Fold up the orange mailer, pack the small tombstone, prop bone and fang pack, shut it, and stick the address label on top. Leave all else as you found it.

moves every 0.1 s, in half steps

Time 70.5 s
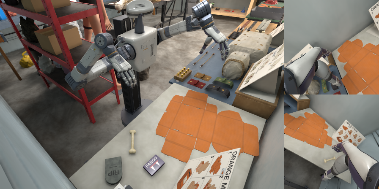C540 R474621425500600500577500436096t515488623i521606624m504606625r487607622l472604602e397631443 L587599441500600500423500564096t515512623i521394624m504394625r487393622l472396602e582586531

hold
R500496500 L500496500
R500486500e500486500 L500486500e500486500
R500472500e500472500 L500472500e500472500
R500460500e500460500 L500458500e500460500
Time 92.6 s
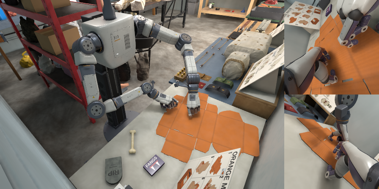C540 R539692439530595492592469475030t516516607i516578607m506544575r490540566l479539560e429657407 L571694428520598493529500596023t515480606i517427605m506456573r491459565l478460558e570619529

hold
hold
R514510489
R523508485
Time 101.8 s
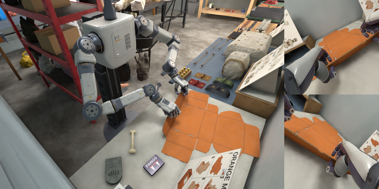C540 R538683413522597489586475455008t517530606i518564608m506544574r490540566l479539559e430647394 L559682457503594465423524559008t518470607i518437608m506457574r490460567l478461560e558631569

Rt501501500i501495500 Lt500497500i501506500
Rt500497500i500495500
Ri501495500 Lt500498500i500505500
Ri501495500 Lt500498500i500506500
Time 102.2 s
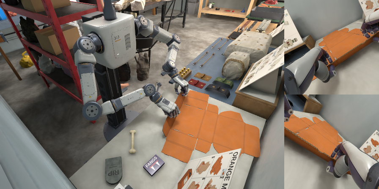C540 R538683413522597489586475455005t517530607i518558608m506544574r490540566l479539559e430647394 L559682457503594465423524559001t518466607i519443608m506457574r490460566l478461560e558631569

Ri501495500 Lt500497499i501505499
Rt500502499i500499499 Lt500499498i500502498m500500499l501500499
Rt501507498i501496497m500500498r500500498l500500499 Lt501495496i501505495m500500497r500500498l501500497
Rt501512495i501492494m500500497r500500497l501500497 Lt501490494i502509493r500500497
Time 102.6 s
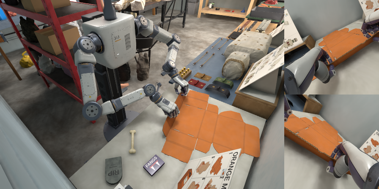C540 R538683413522597489586475455002t517532606i519553607m506544574r490540566l479539559e430647394 L559682457503594465423524559000t518464605i519447607m506457573r490460565l479461559e558631569

Rt502514494i502489493m500500497r500500497 Lt501489494i502510493m500500497r500500497l501500497
Rm500500497r500500497l501501497 Lt501488494i502512493m500500497r500500497l501500497
Rt501513493i502491495m500500497r500500497 Lm500500497r500500497
R502498500m500500497l500500498 L498498500t501488494m500500497r500500497l500500498
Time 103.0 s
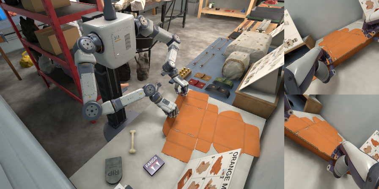C540 R538683413522597489586475456000t518534606i520549605m507544570r490542563l479540556e430647394 L560682457503594465423525559000t518463605i520448607m506456570r490460561l479461555e558631569

R502488500m500500497r500500497l500500498 L498488500m500500497r500500497l500500498
R500480502i502490494m500500497l500500498 L498480500m500500497l500500498
R495482505500504500500m500500497r500500497l500501498 L499482504500504500500
R488492513500506500500 L495492507500506500500m500500497r499499498l500499499
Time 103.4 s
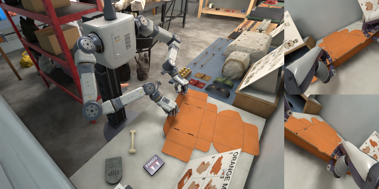C540 R538680413522597489586475455000t517535606i520549606m507545568r490542560l479540553e430646394 L559680457503594465423524559000t518463605i520449607m506455568r491460558l479461553e559630570

R483500518500508500500m500500497r500501497l500501498 L494498511500506500500
R481500518500508500500e495506505 L492500512500506500500
R488500511 Lt501487493m500500497r500498499l500499499
R495500503m500500497r500501498l500501499
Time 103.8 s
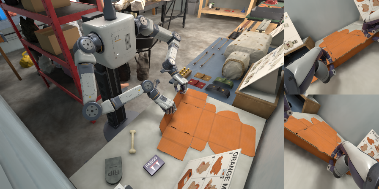C540 R534680416522597488584475452000t517535606i520549606m507546567r490543557l478541551e429648395 L558679459502594465425524562000t518463606i520449607m506454566r490459557l478459552e558628572

hold
R500500500
Lm500501499r500499499l500499500
hold
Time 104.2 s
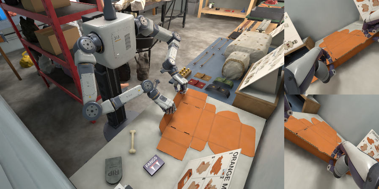C540 R534680416521597488584475452000t517535606i520549606m506547565r490543556l478542550e429648395 L558679459502594465425524562000t518463605i520449607m506454564r490457556l478458551e558628572

hold
R498498502
R497496505
hold
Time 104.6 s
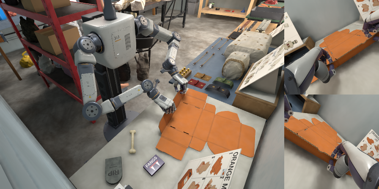C540 R534679417521597488584475452000t517535606i520549606m506547565r490543556l478542550e429648395 L558679459502594465425525562000t518463605i520449607m506454563r490457556l478458551e558628572

hold
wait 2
R498500502 L498500500500502500500
R489500508500504500500 L494500501500506500500
R480500512500510500500 L491500504500510502500
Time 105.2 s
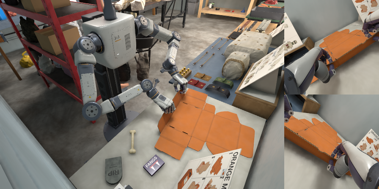C540 R532680418521597487583475450000t517535606i520549606m506547565r490543556l478542550e429648395 L558679460501594465427525564000t518463605i520449607m506454563r490457556l478458551e558628573

R475500516500512500500 L491500504500512502500
R473498518500514500500 L491500504500512500500
R473500516500514500500 L488500502500512500500
R473500516500512500500 L488500500500512500500
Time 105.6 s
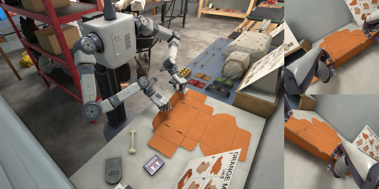C540 R527680420520597486578475443000t517535606i520549606m506547565r490543556l478542550e427651398 L555679461498594465433524570000t518463605i520449607m506454563r490457556l478458551e559626575

R472504514500512500500 L487504499500512500500
R474508514500512500500 L487508499500512500500
R484508510 L492510500
R493508506 L496508499500504502500
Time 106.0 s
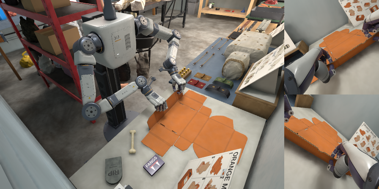C540 R523681422519597484575475439000t517535606i520549606m506547565r490543556l478542550e425653401 L554680460496594465437525574000t518463605i520449607m506454563r490457556l478458551e559625575

R498504502500502500500
hold
hold
Rt502514492i502489491 Lt501491495i501509494
Rt502515491i503488490 Lt500497498i500503498
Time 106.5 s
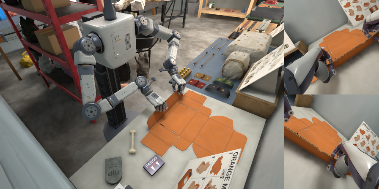C540 R522681423519597484575476438000t518535606i520549606m506547565r490543556l478542550e424654401 L553681460495594465437524574000t518463605i520449607m506454563r490457556l478458551e559625575

Rt502516491 Lt500501500i500499500
L500502500t500503500i500497500
Lt500505500i500495500
Lt499513501i498483500m500501505r500502504l501502503
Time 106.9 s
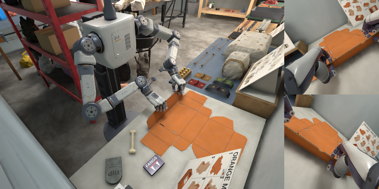C540 R522681423519597484575476438000t518535606i520549606m507547565r490543556l478542550e425654401 L553681460495594465437524574001t518466605i520446607m506454563r490457556l478458551e559625575

Lt500509501i498486500m500500506r500501504l500501503
Lt500504500i498491500m500501508r500502507l500501504
Lt500499500i499499500m500500506l500501502
Lm500501505r500500504l500500502
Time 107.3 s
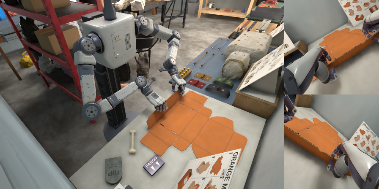C540 R522681423519597484575476438000t518535607i520549606m507547565r490543556l478542550e425654401 L553681460495594465437524574015t517474606i517432608m506456572r490460563l478460555e559625575

L498494500t499506501i499494500r500500502l500500502
L486470503502502500500t498508500i499491500r500500502e510482500
L478444503502506498500t499507501l500500502
L485450489507518494500t500504500r500500501
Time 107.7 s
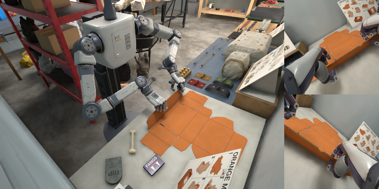C540 R522681423519597484575476438000t518535607i520549606m507547565r490543556l478542550e425654401 L551676461495594466439524575025t516481607i516425608m506456574r490460565l478460557e560622575

L502474469511528492500r500500501l501501502
L513490454512534489500
L516492450514536489500
L516492450514538489500
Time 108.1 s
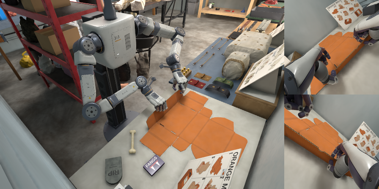C540 R522681423519597484575476438000t518535606i520549606m507546565r490543556l478542550e425654401 L552672454495597475458521588028t516483607i516424608m506456574r490460566l479461559e566618567

R500500500 L516490452512536489500
L516492452512536489500
L516494452514536489500
L514498452514536489500e524458430
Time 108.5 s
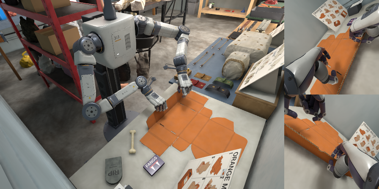C540 R522681423519597484575475438000t518535607i520549606m507546565r490543556l478542550e425654401 L556671444497599485483514598028t516483607i516424608m506456574r490460566l479461559e572612555

L515502454512536489500
L514506458508536488500
Rt501512494i502490493m500499499 L511510463505536485500
Rt501504498i501496498 L510516467503536483500
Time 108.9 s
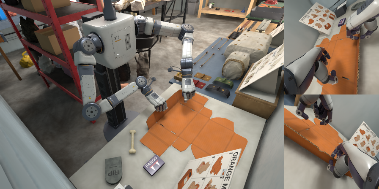C540 R522681423519597484575475438000t518535607i520549606m507546564r490543556l478542550e425654401 L559672436503600492509508599028t516483607i516424608m506456574r490460566l479461559e574605542

Rt500499500i500501500m500500501 L508520468501536484500
R498500500t500496501i500503501m500500501 L508524468501536485500
Rt500495500i499505500 L508524468501538484500
Rt499484500i497520500m500498504r500498503l500498504 L508526472503538483500
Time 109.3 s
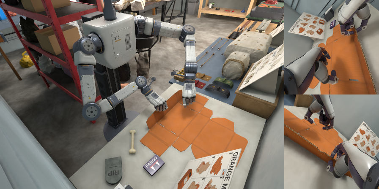C540 R522681423519597484575475438002t518532607i520551607m507546565r490543556l478542550e425654401 L561676430511599491531505595028t516483607i516424608m506456574r490460566l479461559e574605533

R498500500500498500500t497482503i496523500m500498506r500499503l500499503 L506534478503534485500
R495502495502492502500t498489500i497519500m500498507r500498506l501498506e488486484 L505560483502522489500e489524466
R491504486503486504500t499499498r500499504l501499503 L503582487499510494500e484540471
R486506472503476505500m500500503 L501582494e484542481
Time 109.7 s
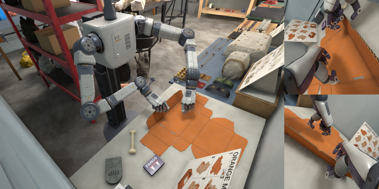C540 R521682422518597486578477441029t516516608i516575607m507544573r490541562l479539556e423652399 L562687425518598490550500587028t516483607i516424608m506456574r490460566l479461559e572610526

R480508465505470505500r500500502l500500502 L500564498e487536486
R465510452505466505500 L500546500
R450512439503464504500r500500502 L500540502
R440516429502464502500r500500502l500500502 L501542504
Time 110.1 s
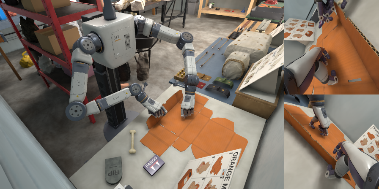C540 R515683413517598492590481460027t516518606i516576607m507544574r490541564l478539558e410641389 L562694425519598488549501587027t516482606i516424606m506456574r490460566l479461559e570614524

R445516424503464504500e415408454
R479506429503470504500e457422462
R518494439503476504500r500499501
R539490461502472508500 Li499500502
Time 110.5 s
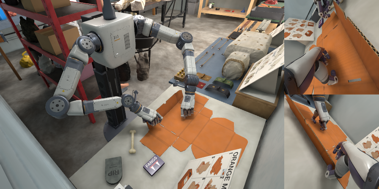C540 R509684401517598496596482480027t516518606i516576607m507544574r490541565l478539560e400626381 L562694425519598489549500587027t516482606i516423606m506456574r490460566l479461559e570614524

R540490475502466510500
R540492486502462510500 Li499500503
R541492491502460508500
R543492499501460506500 Lt500502501
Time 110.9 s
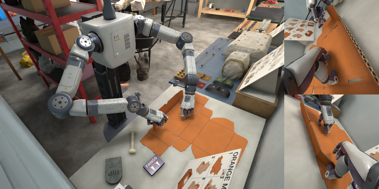C540 R515682398512599500599488505028t516517607i516576607m507544574r490540566l478539560e409619376 L562694425519598489549500587027t516482606i516424606m506456574r490460566l479461559e570614524

R542490506501460504500
R541492512500460502500 Li499500504
R540494516502458500500
R539496522502458498500
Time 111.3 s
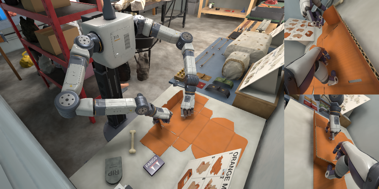C540 R522680401510599502595490529028t516517607i516576607m507544574r490540566l478539560e418615374 L562694425519598489549501587027t516483607i516425607m506456574r490460566l479461559e570614524

R537496529502460498500 Li499498503
R538498543503468495500
R536500556506476491500
R526508566510482488500 Li499497503
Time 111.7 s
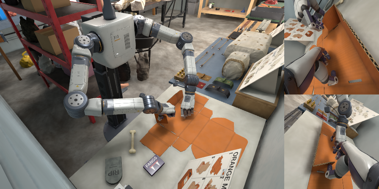C540 R529678410513599507584485552028t516517607i516576607m507544574r490540566l478539560e427618375 L562694424519598488549501587027t516483607i516425607m506456574r490460566l479461559e570614524

R513512571511484485500 Lt501500500
R498520568512486487500e496524509
R488524558510488490500 Li499497504
R489518535507494492500t501500500 Li499497504
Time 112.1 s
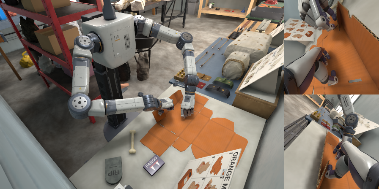C540 R529680425521596516576474559027t516518606i516576607m507544574r490540566l478539560e427623377 L562694425518598488550501587027t516483606i516425607m506456574r490460566l479461559e570615524

L501542504504500501500i499496504
hold
R505506495500500502500
Lt501500500
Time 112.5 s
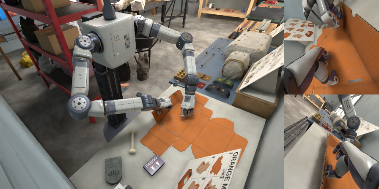C540 R528681427523596517575472559027t516518606i516576607m507544574r490540566l478539560e426624377 L562694425518598488550501587027t516483606i516425607m506456574r490460566l479461559e570615524

hold
Li499495504
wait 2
Lt501500501
Li499495505
R507506492
R508508490 L501542504i499494505
R508508490
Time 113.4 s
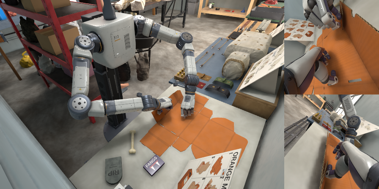C540 R528682426522596517575472560027t516518606i516576607m507544574r490540566l478539560e426624377 L562694425518598488550501587027t516482606i516424607m506456574r490460566l479461559e570615524

hold
R505506495
hold
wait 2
R507462482t500495503i499504503 Li498493505
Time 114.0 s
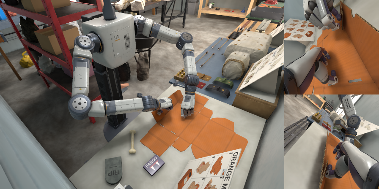C540 R529682426522596517575472560027t516518606i516576607m507544574r490540566l478539560e426624377 L562694425518598488550502587027t516482606i516424607m506456574r490460566l479461559e570615524

R509426463t500494503
R515422436502506500500t499495503
R519454414502512500500t499499501 Li499492505
R525484397502516500500 Lt502501501
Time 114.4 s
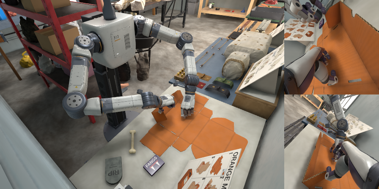C540 R530669416523596516577472557035t515512610i515580610m507544574r490540566l478539560e424618375 L562694425518598488550502587027t516482606i516424607m506456574r490460566l479461559e570615524

R527502386502518500500e495492497
R527512386502520500500 Lt502502501
R527512384502520498500t500501500
R527514386502520498500 Li499491505
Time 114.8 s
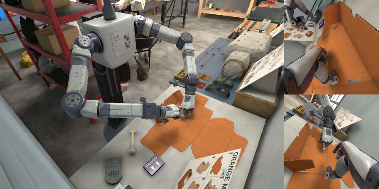C540 R535669394527595514584470546034t515513610i515580610m507544574r490540566l478539560e424618375 L562694425518598488550502587027t516482606i516424607m506456574r490460566l479461559e570615524

R527514386502520500500 Li498491505
R527516386500520500500
R526522390500520500500
R522542410500516498500e531514510 Li498490505
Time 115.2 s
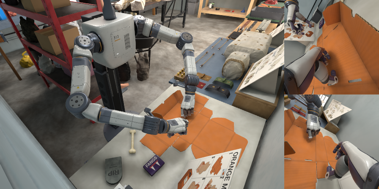C540 R540671372529595511589469534033t515513610i515580610m507544574r490540566l478539560e429620376 L562694425518598488550502587027t516482606i516424607m506456574r490460566l479461559e570615524

R516564438500510500500 Lt501502501
R511580465500506500500
R509584484
R507580496
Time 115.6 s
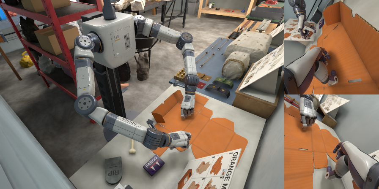C540 R542682364530595510590468529033t515513610i515580610m507544574r490540566l478539560e435627380 L562694425518598488550502587027t516482606i516424607m506456574r490460566l479461559e570615524

R508564498 Lt500502501i498489505
R508540500
R511520504 Lt500503501
R516508509
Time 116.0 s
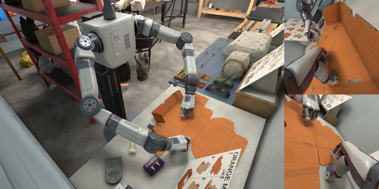C540 R543691365530595509590468529033t515514609i515580610m507544574r490540566l478539560e438631383 L562694425518598488550502587027t516482606i516424607m506456574r490460566l479461559e570615524

R521508512
R516506509t501499500 Li498488505
R513504505
R513502503 Li498487505
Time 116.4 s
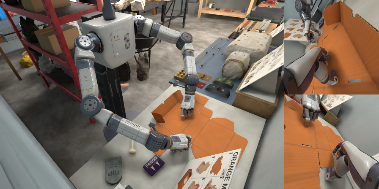C540 R544691367530595509590469529035t513512610i515580610m507544574r490540566l478539560e438630383 L562694424518598488549502587027t516483606i516425607m506456574r490460566l479461559e570615524

R513496503t503502499
R513490505t503503499
R514486507e496486491 Li498486505
R516482509t504504498
